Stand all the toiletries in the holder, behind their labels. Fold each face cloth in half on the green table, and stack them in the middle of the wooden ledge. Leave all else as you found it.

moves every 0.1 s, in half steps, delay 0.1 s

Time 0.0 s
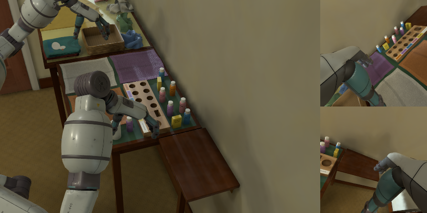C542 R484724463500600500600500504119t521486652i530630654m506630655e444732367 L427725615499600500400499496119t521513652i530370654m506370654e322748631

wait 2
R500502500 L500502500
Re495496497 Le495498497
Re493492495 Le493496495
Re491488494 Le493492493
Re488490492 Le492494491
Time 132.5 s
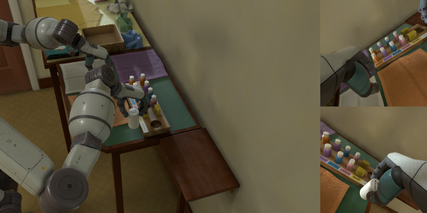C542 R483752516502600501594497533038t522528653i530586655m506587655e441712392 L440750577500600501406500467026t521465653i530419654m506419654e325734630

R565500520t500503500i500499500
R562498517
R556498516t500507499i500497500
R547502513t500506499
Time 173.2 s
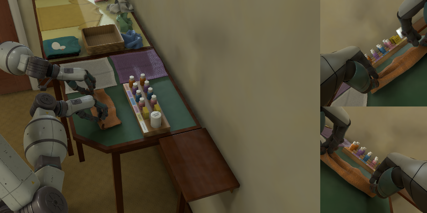C542 R441768522541590513580457542004t521553651i530572654m506581653e422732389 L427768566541590514411543484000t522455653i530435655m506435654e287739621

R476520490498500509500 L474520491498500509500
R476518490496500511500 L474518491496500511500
R474520491496500511500 L474518491496500511500e498490509
R476516492496500511500 L476516492496500513500
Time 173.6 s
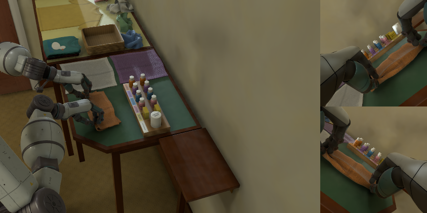C542 R436772520535593512583463543004t521553651i530572654m506581653e421732388 L422772564535593512409537483000t522455653i530435655m506435654e284738621

R476514492496500513500 L476516492496500513500
R478510492496500513500 L480510494496500513500
R482508493496500511500 L482508493496500511500
R487504494495500507500 L487506496496500509500
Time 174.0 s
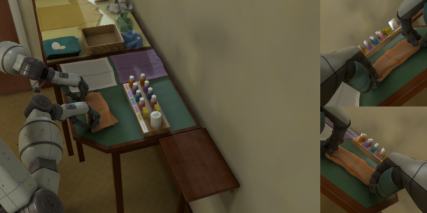C542 R431775518527596509586472544004t521553651i530572654m506581653e419733388 L417775562527596510406528482000t522455653i530435655m506435654e285737623

R491502498497500505500 L491506498497500507500
R496502499
R500502500500500502500
hold
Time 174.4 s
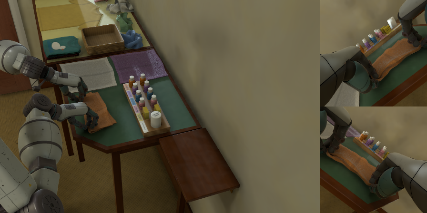C542 R430776518524597508586475544004t521553651i530572654m506581653e419734388 L416775562525596509405526482000t522455653i530434655m506435654e285736623

hold
R500498500t502511496 Lt501482494m500505498
Rt501503499i500495498m500502501 Lt501490496i500505497m500498499
Rt501487501i500507499m500505501 L498502498t500505499i500489500m500486501
Rt500477502i500515500m500507502 Lt499516500i500483501m500481501
